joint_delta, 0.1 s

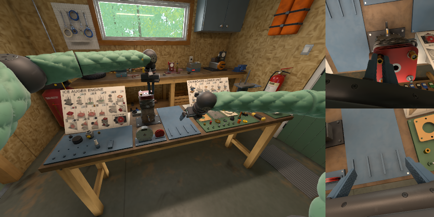R joints 114 73 -114 136 -119 70 -111, 648 -337 126, 57 0 -82, -1 -100 0, 106. L joints 108 12 -96 79 -73 91 46, 826 -132 247, 0 0 -100, 35 94 0, 12. Torso joints 524. Base. Camera 150 -29 518, 83 -22 -50, -26 -97 0

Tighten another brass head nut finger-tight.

R500500500500499500500500 L487502519501484513224494 B500500500
